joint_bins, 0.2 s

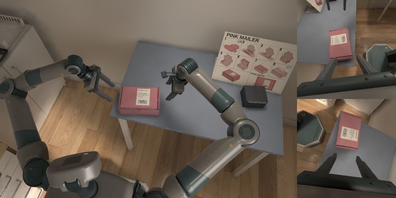R joints 108 44 -89 99 -71 83 -45, 627 -178 192, 11 29 -95, 97 19 17, 80. L joints 97 47 -74 114 -72 77 -9, 552 116 189, 10 -49 -87, -98 -19 -1, 80. Torso joints 508. Base. Camera -22 -260 1207, 49 15 -86, 24 -97 -3

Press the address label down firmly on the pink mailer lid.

128 128 128 128 128 128 128 159 128 129 128 128 128 128 128 159 128 128 128 128
